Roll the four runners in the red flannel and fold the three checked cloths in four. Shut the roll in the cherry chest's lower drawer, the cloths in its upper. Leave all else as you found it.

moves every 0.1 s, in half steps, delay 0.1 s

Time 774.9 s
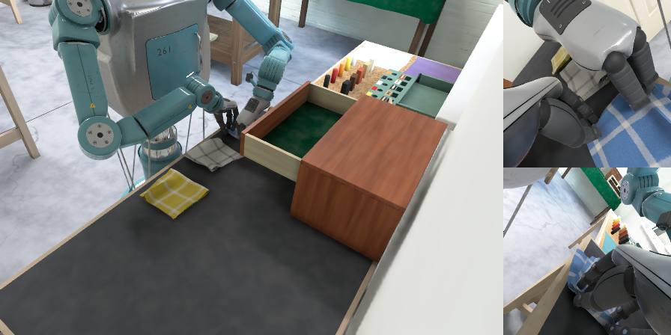C542 R491668483514599502558490581005t514535626i521557627m504555627e419631415 L507668471507600501559495581004t515465625i522446627m504446625e531628558

Rt501507498i500494499m501496498 Lt500493499m500505500
Rt502513497i499494498m501496498 Lt500497499i499503499m500506500
R498504499t502518495i499492496m501496497 Lt501493498i500505498m500502499
Rt503519494i499490495m500494496 Lt501488497i499509497m500502498
Rm500493496 Lt502483495i499511496m500503497
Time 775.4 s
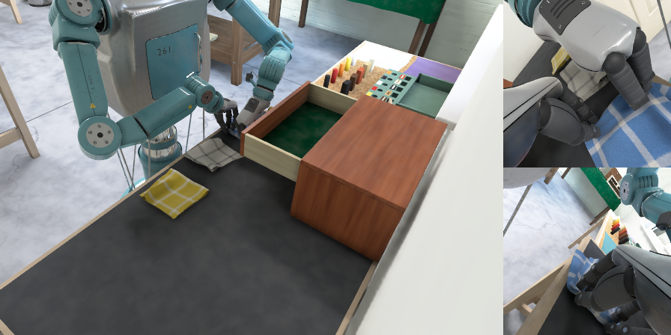C542 R492667483514599502558490581001t513538625i522555626m504553627e419631415 L507668471507600501559495581000t515464625i522448626m504450626e531628558

Lt502482494i498512495
Lm501505497
hold
R499504502 L501504498m501505498
hold
hold
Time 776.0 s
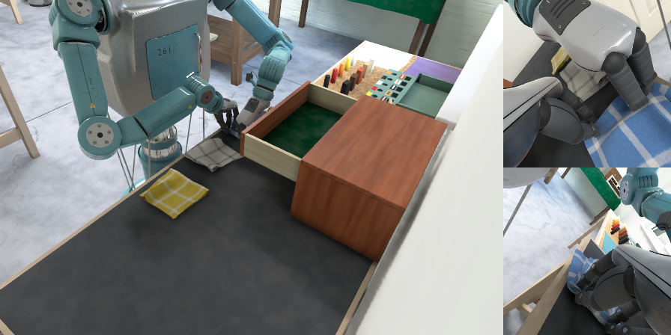C542 R492667483514599502558490581001t513539625i522555626m503554627e419631415 L507668471507600501559495581000t514462625i521448626m504449625e531628557

R499504502 L499504497
hold
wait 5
R499500502 L501500498
R499496502 L503496499
R501490503 L502490501
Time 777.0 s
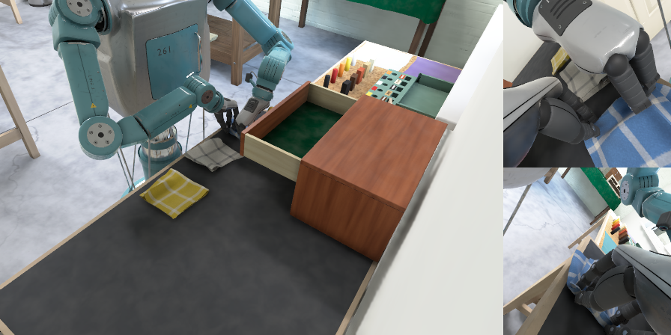C542 R492667484514599502558490581000t513539625i522554626m503554627e420631415 L507668470507600501559495581000t514462625i521448626m504449626e531628557

R501484503 L502482501
R501480503 L502478501
R501478503 L503478503
R501478503 L503480503
R501480503 L501480503
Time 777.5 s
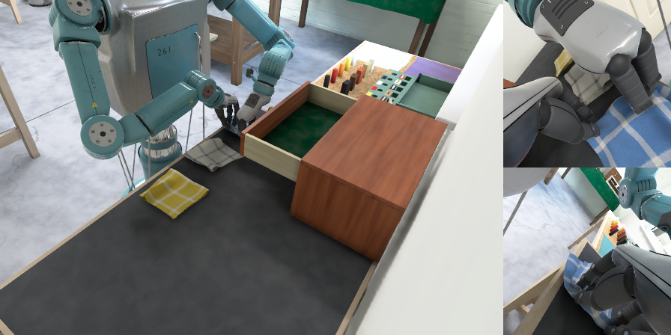C542 R492663484514599502558490581000t514539625i522554626m503554627e422630414 L508663471507600501559495581000t514462625i521448626m504450626e533626557

R503480503 L501480503
R503480503 L503480503
R501484503 L504484501
R499490502 L502490501
R500496500
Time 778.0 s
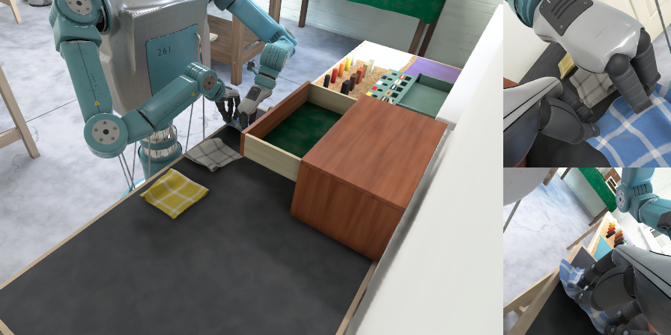C542 R493658485514599502558490581000t514539625i522554626m503554627e424628414 L508658472507600501559495581000t514462625i521447626m504450626e534624557

hold
hold
R501496503 L502496501
R502490505 L503490503501500498500
R506480506503500499500 L506480506503500497500
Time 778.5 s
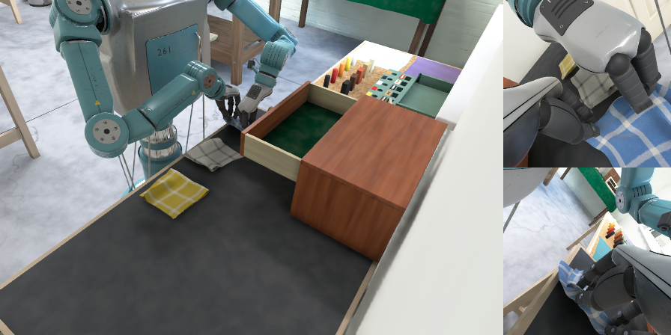C542 R493657485514599502558490581000t514539625i522554626m503554627e425628414 L508657472507600501559495581000t514462625i521447626m504450626e534624557

R507474509503500497500 L507474509506500496500
R509470512503500497500 L509468510506500496500
R509468512503500497500 L509468510506500496500
R509468512503500497500 L509468510508500496500
R509468510503500497500 L509468510508500496500
